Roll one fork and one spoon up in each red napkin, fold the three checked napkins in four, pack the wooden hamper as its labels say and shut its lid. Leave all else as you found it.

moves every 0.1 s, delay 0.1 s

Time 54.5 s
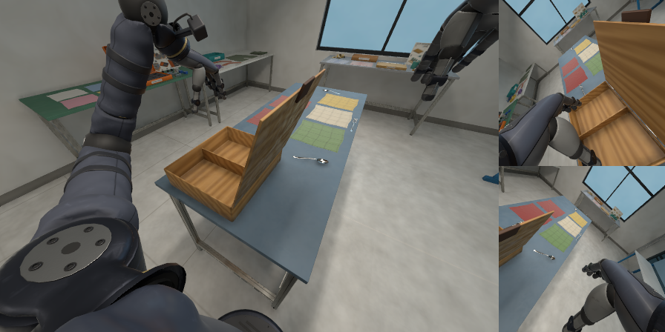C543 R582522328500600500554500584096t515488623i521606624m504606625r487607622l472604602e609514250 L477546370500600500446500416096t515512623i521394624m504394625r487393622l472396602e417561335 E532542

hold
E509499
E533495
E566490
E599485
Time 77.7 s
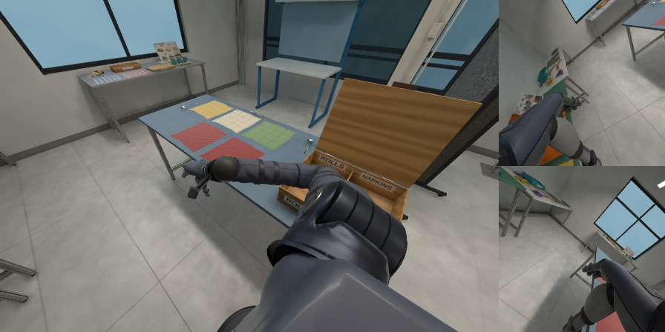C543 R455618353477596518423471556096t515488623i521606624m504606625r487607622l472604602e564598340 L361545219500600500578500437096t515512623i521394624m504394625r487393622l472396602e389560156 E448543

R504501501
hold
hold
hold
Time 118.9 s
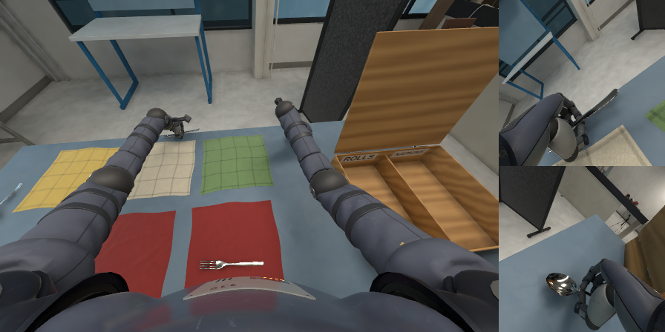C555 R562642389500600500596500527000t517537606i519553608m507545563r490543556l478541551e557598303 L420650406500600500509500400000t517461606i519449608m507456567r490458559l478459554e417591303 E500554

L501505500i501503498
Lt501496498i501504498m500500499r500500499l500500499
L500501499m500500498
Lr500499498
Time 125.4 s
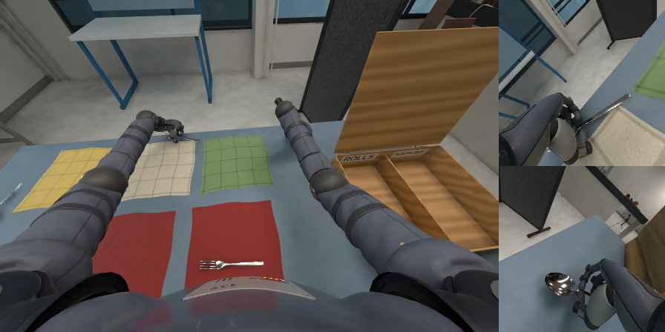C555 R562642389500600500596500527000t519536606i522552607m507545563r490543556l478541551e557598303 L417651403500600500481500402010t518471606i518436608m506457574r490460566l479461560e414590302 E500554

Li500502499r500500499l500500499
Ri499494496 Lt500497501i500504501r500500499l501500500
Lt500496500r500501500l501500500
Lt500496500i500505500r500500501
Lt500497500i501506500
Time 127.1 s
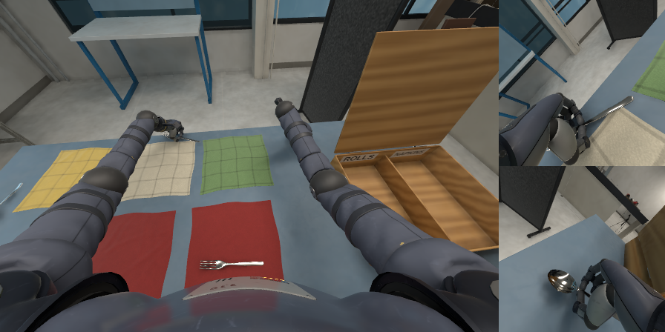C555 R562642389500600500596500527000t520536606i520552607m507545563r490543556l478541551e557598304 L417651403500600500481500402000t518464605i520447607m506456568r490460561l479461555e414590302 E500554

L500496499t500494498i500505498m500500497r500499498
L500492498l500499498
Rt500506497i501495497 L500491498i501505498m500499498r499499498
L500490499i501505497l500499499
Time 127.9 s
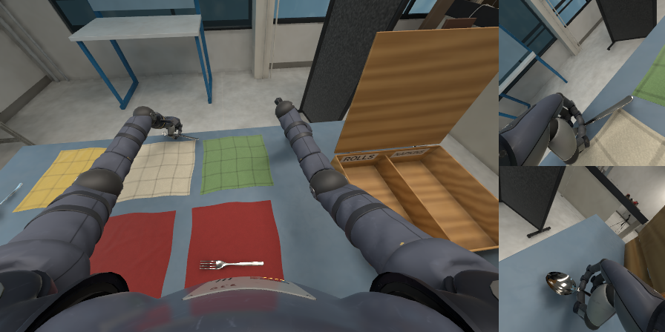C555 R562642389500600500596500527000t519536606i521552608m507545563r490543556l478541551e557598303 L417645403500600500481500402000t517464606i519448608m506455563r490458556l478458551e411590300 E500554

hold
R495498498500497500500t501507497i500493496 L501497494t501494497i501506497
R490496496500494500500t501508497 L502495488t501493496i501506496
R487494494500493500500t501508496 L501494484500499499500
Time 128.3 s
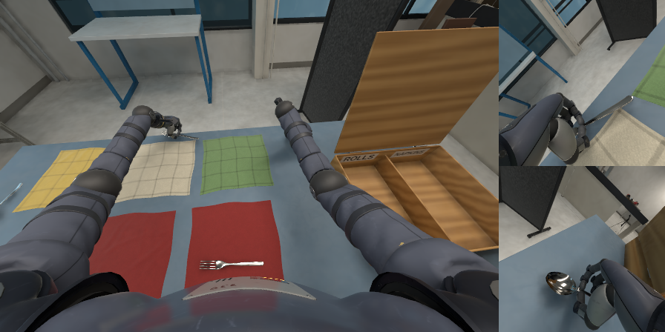C555 R561641389500600500596500529000t519536606i521552608m507545563r490543556l478541551e557599303 L418644402500600500481500402000t517464606i519448608m506455563r490458556l478458551e410591299 E500554

R486493493500492500500i499492495 L501493482r500499499
R484494492500491500500 L502492481499498500500
R484495491500490500500 L503493480
R483495490500490500500 L503493478500498500500e482503481
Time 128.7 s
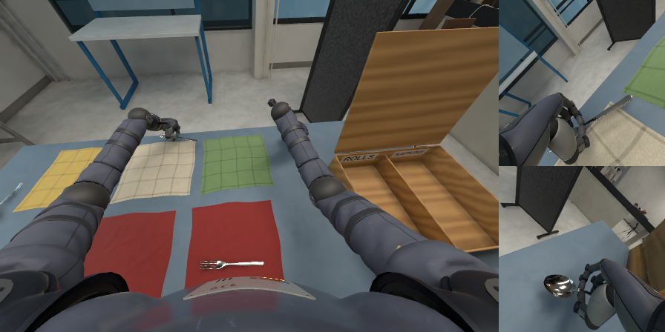C555 R555639386500600500592500540000t518537606i522552608m507545563r490543556l478541551e557603300 L418642394500600500483500401000t517464606i519448608m506455563r490457556l478458551e404594292 E500554

R483495489500489500500 L502494476
R482497487500489500500e505510491 L502495475500498500500
R483499486500488500500 L502497474
R483499485500488500500 L502497474499499499500
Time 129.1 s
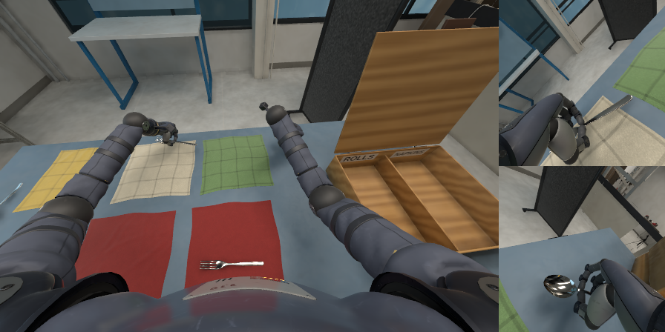C555 R547637382500600500584500554000t518537606i522552608m507545563r490543556l478541551e558608296 L419639384500600500486500401000t517464606i519448608m506455563r490457556l478458551e396596283 E500554

R482499483500487501500 L502497473499499499500
R482499481500487500500 L501498472500498500500
R482499479499487500500 L501498471
R482499478499487500500 L500497470500499500500
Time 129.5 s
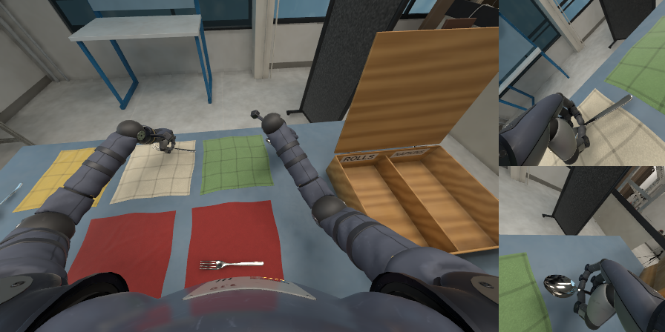C555 R539637375500600501572499569000t518537606i522552608m507545563r490543556l478541551e560613290 L420638373500600500488500401000t518464606i519448608m506455563r490457556l478458551e389597273 E500554

R483500477500487500500 L500498470499499500500
R484500476500487501500 L500499471499498500500
R484499474500487501500 L499499471
R485499473500487500500 L498499471500499500500
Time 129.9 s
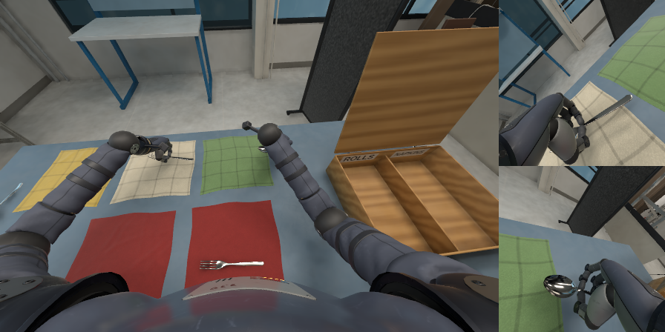C555 R532637365500600500557500582000t518537606i522552608m507545563r490543556l478541551e562618283 L420637360500600500490500400000t518464606i519448608m506455563r490457556l478458551e383595263 E500554

R486500472500487500500t503508497 L498498471500499499500
R487500472499487500500 L498499472499498499500
R487500472499488500500e510507487 L498499473499498500500
R488499472500489500500e511506487 L498499474
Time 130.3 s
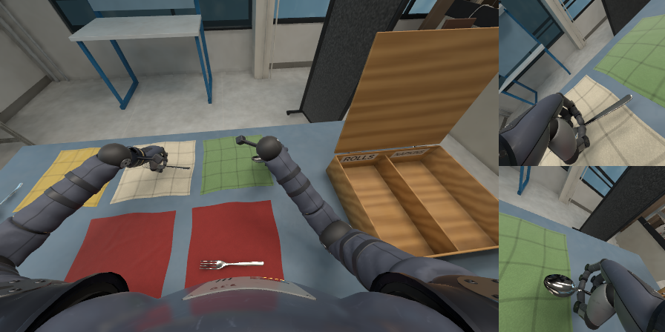C555 R525637353500600500540500591000t519537607i522552608m507545563r490543556l478541551e565622276 L419637348501600500493500400000t518464606i519448608m506455563r490457556l478458551e377590253 E500554

R490500472500489500500 L498499474500499500500
R490500472499489500500 L498499475
R491500474499490500500 L498500477500499500500e489476486
R492500475500491500500 L497500480499499500500
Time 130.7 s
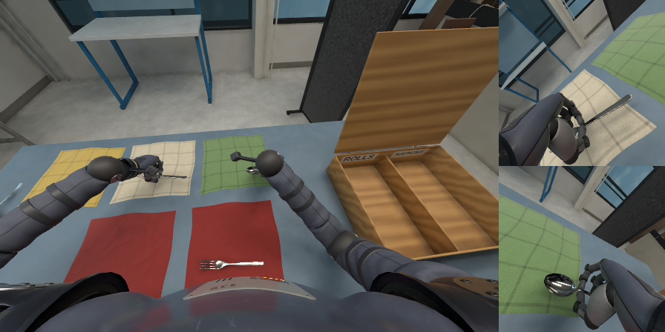C555 R520637341500600500525500597000t519537607i522552608m507545563r490543556l478541551e569625270 L418636337500600501494501400000t518464606i519448608m506455563r490457556l478458551e371582245 E500554

R494500477500492501500 L497500481499499500500
R495500479499492501500 L498500483
R496500482499494500500 L499499485500499500500
R497500489500496500500 L499500491
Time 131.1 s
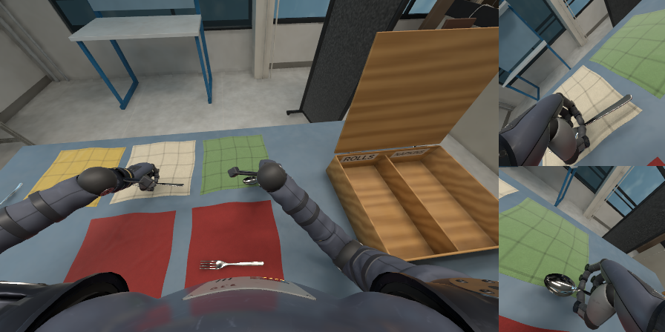C555 R517636331500600500512500599000t519537607i522552608m507545563r490543556l478541551e572627265 L416637328500600500496500400000t518464606i519448608m506455563r490457556l478458551e368571240 E500554

hold
hold
hold
R500499500 L500499500
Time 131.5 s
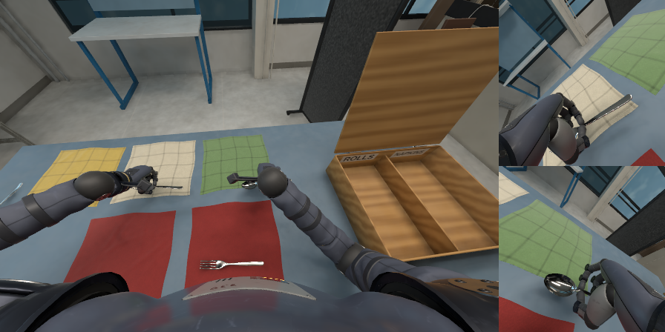C555 R517637328500600500508500600000t519537607i522552608m507545563r490543556l478541551e573627263 L416637326500600500496500400000t518464606i519448608m506455563r490457556l478458551e367568240 E500554

R500495500e500495502 L500495499e500495500
R500489500e501488502 L500488500e500488500
R501482500e500482501 L501482500e500482500
R501476500e499479502 L501476500e499476501
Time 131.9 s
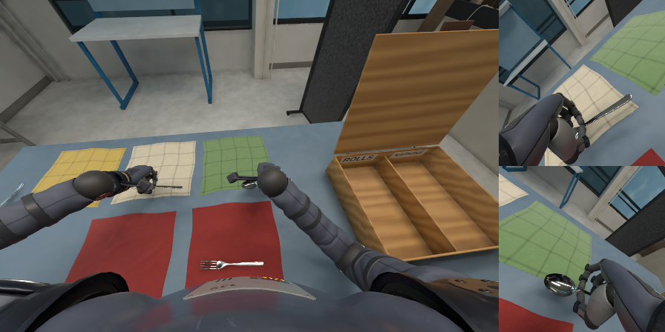C555 R516636328500600500509500600000t519537607i522552608m507545563r490543556l478541551e573627264 L416636326500600500496500400000t518464606i519448608m506455563r490457556l478458551e367567240 E500554

R500474500e498478503 L500474499e499474501
R500475500e498479502 L500475500e499475500
R500478500e499480501 L500479500e500479500
R500480500e500480500 L500481500e500480500
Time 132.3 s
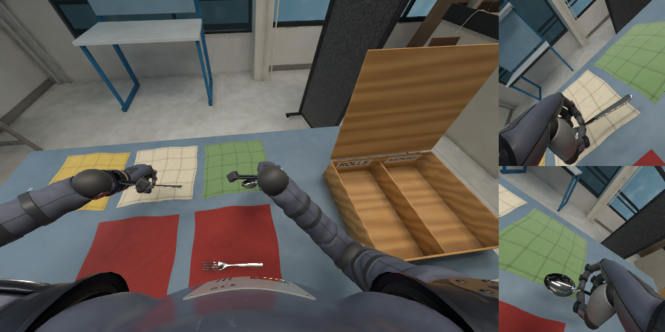C555 R517635328500600500509500600000t519537607i522552608m507545563r490543556l478541551e573627264 L416635326500600500496500400000t518464606i519448608m506455563r490457556l478458551e366566240 E500554

R500481500e500479500 L500480500e500480500
R500481500e500479500 L500479500e500480500
R500481499e500480500 L500480500e500481500
R500481499e500480500 L500482499e500482500
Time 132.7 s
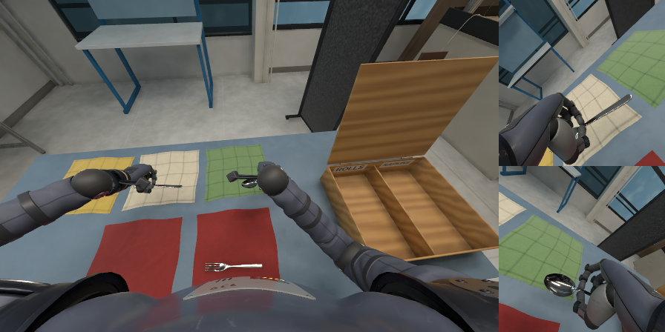C555 R517635328500600500509500600000t519537607i522552608m507545563r490543556l478541551e573625264 L416635326500600500496500400000t518464606i519448608m506455563r490457556l478458551e366565240 E500554

R501484500e501480498 L500485500e501485499
R501491500e501486497 L500492500e502492499
hold
R500501500
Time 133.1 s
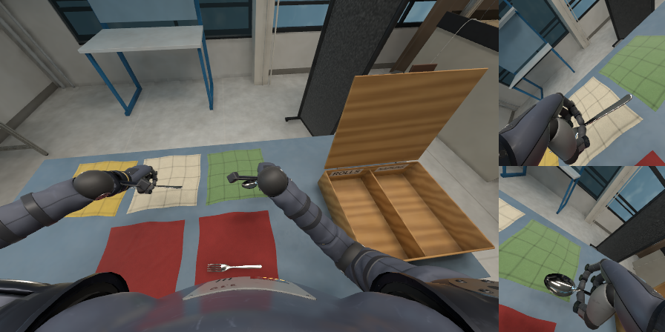C555 R517636328500600500509500600000t519537607i522552608m507545563r490543556l478541551e573627264 L416636326500600500496500400000t518464606i519448608m506455563r490457556l478458551e367568240 E500554

hold
R500499500
hold
B494500503
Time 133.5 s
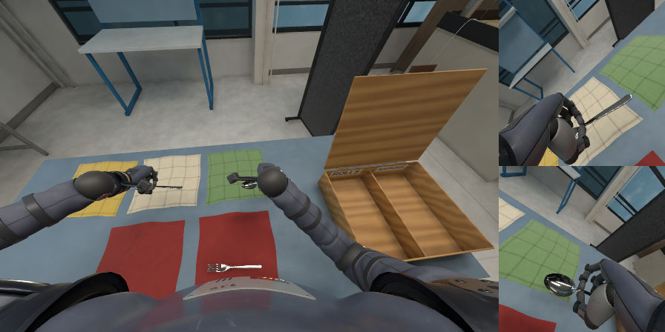C555 R517637328500600500509500600000t519537607i522552608m507545563r490543556l478541551e573627263 L416637326500600500496500400000t518464606i519448608m506455563r490457556l478458551e367568240 E500554

B482500509
B467499518
B454499526
B446498529
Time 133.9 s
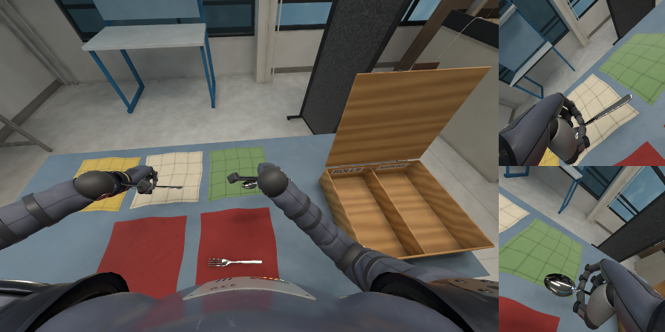C555 R516637327500600499509501600000t519537607i522552608m507545563r490543556l478541551e573627261 L416637325500600499496499400000t518464606i519448608m506455563r490457556l478458551e366567237 E500554

R499498496 B444498529
B448499526
L501500502 B457499520
Rt502509495 B471499515
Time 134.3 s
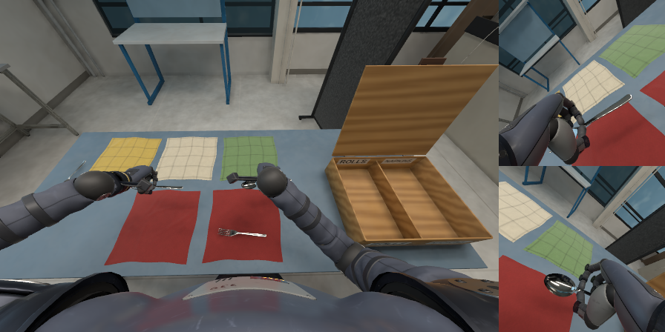C554 R516636329500600500509500600000t519537607i522552608m507545563r490543556l478541551e574627265 L416636327500600500496500400000t518464606i519448608m506455563r490457556l478458551e367568241 E500554

R502501503 L501501504 B487500507
hold
hold
hold
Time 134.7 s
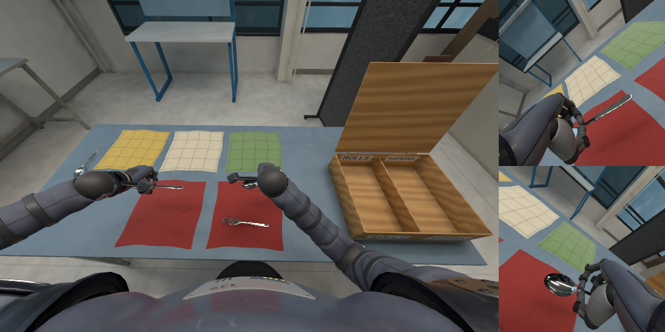C554 R517636329500600501509500600000t519537606i522552608m507545563r490543556l478541551e574627264 L416636327500600500496500400000t518464606i519448608m506455563r490457556l478458551e367568241 E500554

hold
hold
hold
hold
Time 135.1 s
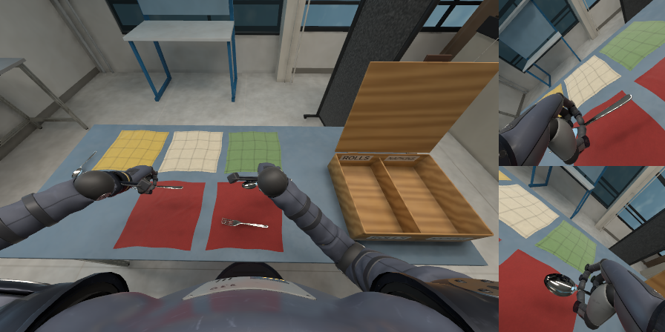C555 R517636328500600500509500600000t519537606i522552608m507545563r490543556l478541551e573627264 L416636326500600500496500400000t518464606i519448608m506455563r490457556l478458551e367568240 E500554

hold
hold
R496503493 L498504494
R490507487500501500500 L494509488
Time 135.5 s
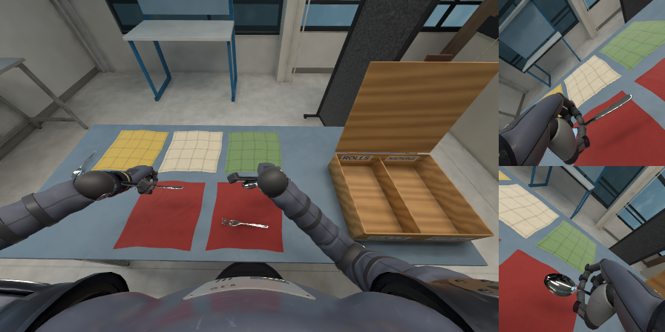C555 R517637328500600500509500600000t519537606i522552608m507545563r490543556l478541551e573627263 L416637326500600500496500400000t518464606i519448608m506455563r490457556l478458551e367568239 E500554

R487510483500502500500 L492513485
R486512483500502500500 L492515485
R485515482500502500500 L492518484
R485517481500502500500 L493520483
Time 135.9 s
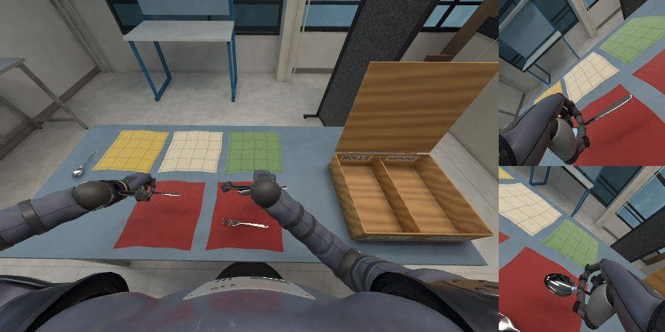C555 R512641322500600500511500599000t519537606i522552608m507545563r490543556l478541551e571629259 L413642321500600500496500400000t518464606i519448608m506455563r490457556l478458551e365559240 E500554

R485520481500503500500 L493521483
R484521482500503500500 L492523483
R485523482500502500500 L493525483e501508494
R487523483500502500500 L494526485e501516488
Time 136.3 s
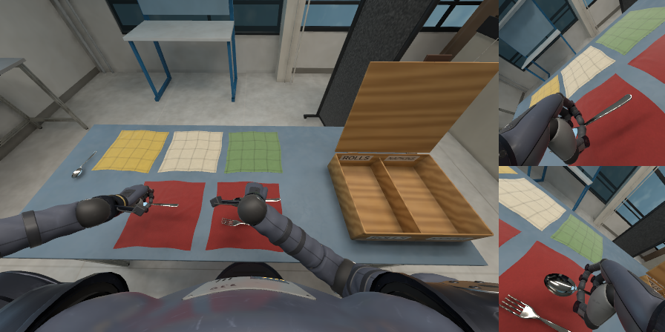C555 R505649314500600500515500599000t519537606i522552608m507545563r490543556l478541551e567631252 L410651314500600500496500400000t518464606i519448608m506455563r490457556l478458551e365555241 E500554

R488524486500503500500 L496525488e503524484
R489525488 L497525489
R491524489500502501500 L498525489
R493523491500502501500e499501493 L499524491
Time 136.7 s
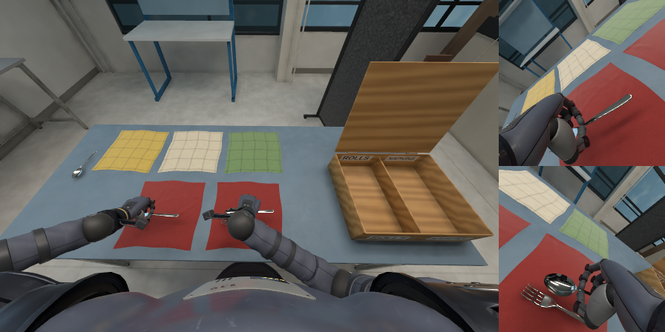C555 R499659308500600500518500598000t519537606i522552608m507545563r490543556l478541551e564632246 L408662308500600500496500400000t518464606i519448608m506455563r490457556l478458551e366564235 E500554

R494523493e499500496 L500523494
R495523495e499500496 L501522496
R496520496e499500496 L501519497
R498516497 L501516497
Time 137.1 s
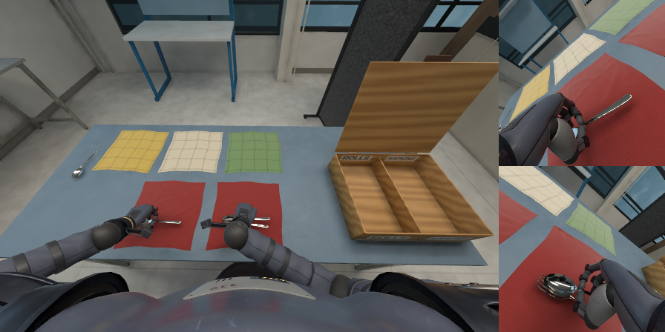C555 R496670305500600500520500598000t519537606i522552608m507545563r490543556l478541551e564632244 L407673305500600500496500400000t518464606i519448608m506455563r490457556l478458551e369574229 E500554

R499509499 L500509498
hold
R500500500
L500500500
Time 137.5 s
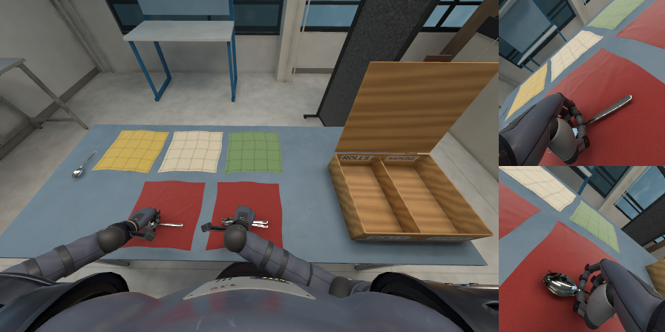C555 R496674304499600500520500598000t519537606i522552608m507545563r490543556l478541551e564632243 L407677304500600500496500400000t518464606i519448608m506455563r490457556l478458551e371579228 E500554

Rt501506497 Lt501495497i501505497
R500501500t500502499i499498499 L500501500t500498499i500502499
R500502500t500499500i500501500 L500502500t500501500i500499500
Rt500498500i500502500 Lt500502500i500498500
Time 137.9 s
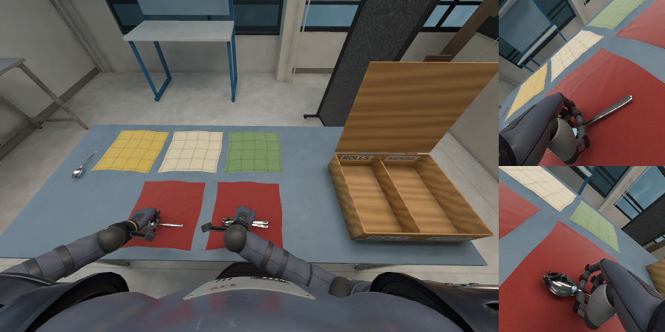C555 R496674304499600500520500598000t519536606i522552608m507545563r490543556l478541551e564632243 L407677304500600500496500400000t518464606i519448608m506455563r490457556l478458551e371579228 E500554

Rt501497500i501503500 Lt500504500i499496500
Rt501496501i501504500 Lt500505500i499495500
Rt499494500i499510500m500499505r500498503l500499504 Lt500508501i499489500m500500502r500502504l500501502
Rt498496500i497509500m500498507r500497504l500499503 L500499500t500504500i499491500m500501507l501502505
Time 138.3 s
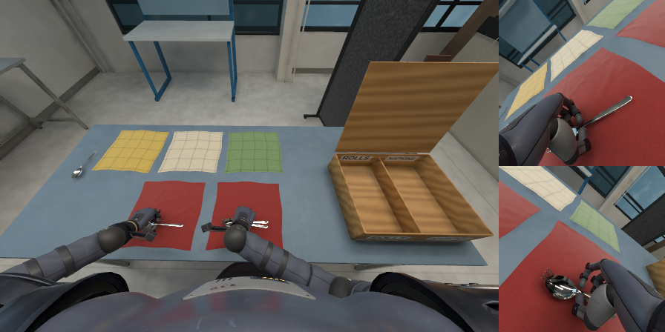C555 R496675304499600500520500598004t520532607i523557608m507545563r490543556l478541551e564632243 L407677304500600500496500400004t517468606i518443608m506455563r490457556l478458551e371579228 E500554

R501493500i496506500m500498508r500499505l501498506 L500492500t500501500m500502508r500502507l500501504
R501484500m500500506r500499503l501500503 L501481500t500499500m500501507r500500504
R503479500i498500500r500500502l500500503 L503475500m500500504r500500504l500500502
R504479500500499500500m500501502r500500502l500500502 L505475499
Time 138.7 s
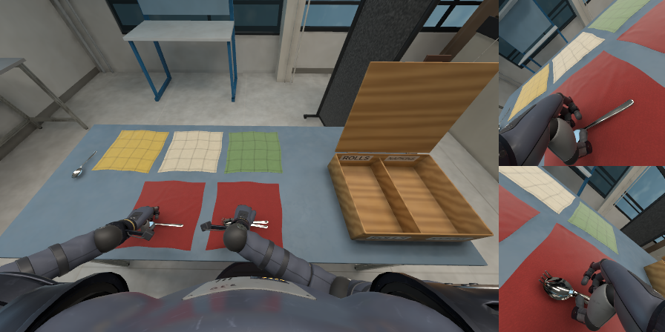C555 R496670304499600500520500598010t518529607i519565608m507543572r490541562l478540557e564632243 L408672304500600500496500400010t517471606i518435608m506457572r490459563l478460556e369576228 E500554

R508482498500496499500r500500502 L509479498500501500500m500499501r500500502l500500502
R513485495500493499500r500500502 L515483496500503500500r500500502
R519488490500491500500r500500502l501500501e529497499 L523486493500503500500m500500501l500500501
R523491485500490500500r500500502e536496496 L530488489500503500500r500501501
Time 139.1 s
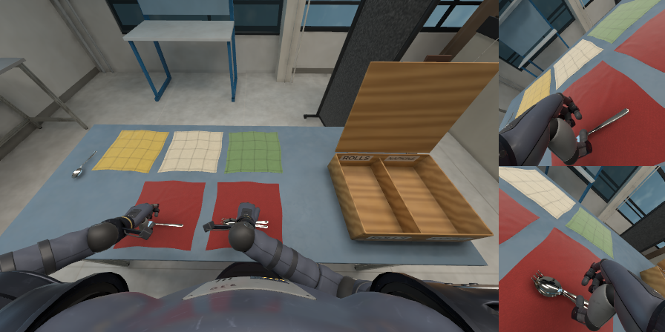C555 R500663303500600500512500599011t518529607i518565608m507544574r490540564l478540558e567632243 L413664303500600500494500400010t517471606i518435608m506456574r490459565l478460558e367567231 E500554

R527493482500491500500e539493491 L536491487500503500500
R530495480500492500500l500499501e541491488 L539493486500503500500l501501501
R529497480500493500500 L537496486
R526498483500494500500 L534498487500502500500
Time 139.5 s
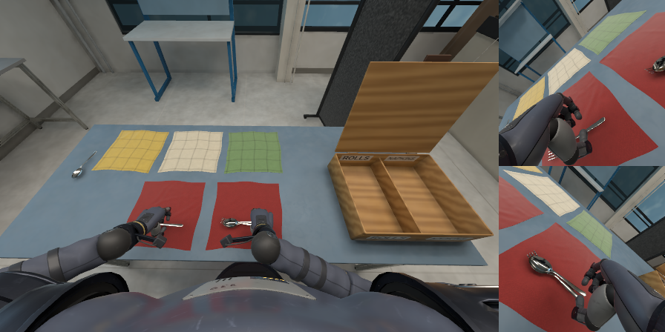C555 R512660295500600500499500600011t518529607i518565608m507544574r490540566l479539560e583629239 L428660297500600500490500401010t517471606i518435608m506457574r490460566l479461559e369573228 E500554

R518499489499496500500 L523499491
L510500497
hold
R499500500
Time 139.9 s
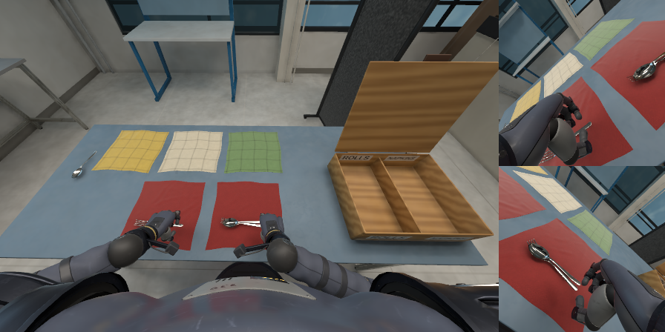C555 R518660291500600500494500600011t518529607i518565608m507544574r490540566l479539560e593625236 L436660294500600500488500401010t517471606i518435608m506457574r490460566l479461559e372582224 E500554

L499500500
hold
hold
hold
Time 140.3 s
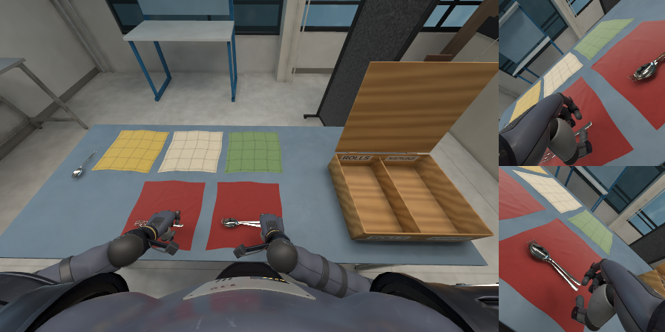C555 R518660291500600500495500600011t518529607i518565608m507544574r490540566l479539560e594625236 L436660294500600500488500401010t517471606i518435608m506457574r490460566l479461559e372582224 E500554

R500500500
hold
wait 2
Rt500499502i499502503m499499502
Rt500491511i499512513m499501516r500498507l501500502
